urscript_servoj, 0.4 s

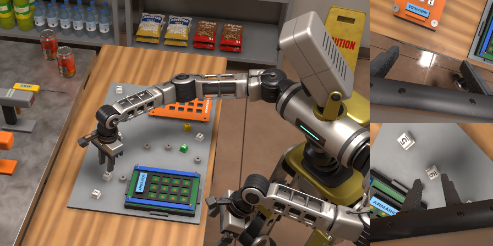R joints 78 45 -67 49 -105 88 -5, 583 -428 82, 12 1 -99, 11 -99 0, 34. L joints 107 30 -92 88 -84 72 -160, 540 64 234, 33 -27 -90, -64 -77 0, 110. Torso joints 414. Base. Camera 1146 654 1472, -45 -55 -70, -79 61 3
servoj([1.3650, 0.7849, -1.1763, 0.8567, -1.8367, 1.5418, -0.0794]) # right
rq_move(176) # right
servoj([1.8678, 0.5292, -1.6131, 1.5434, -1.4649, 1.2646, -2.7933]) # left
rq_move(0) # left
set_torso([0.414])
set_base([0.000, 0.000, 0.0000])

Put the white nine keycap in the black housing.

servoj([1.3688, 0.7475, -1.1782, 0.8510, -1.9322, 1.5753, 0.7353]) # right
set_base([0.000, 0.000, -0.0003])
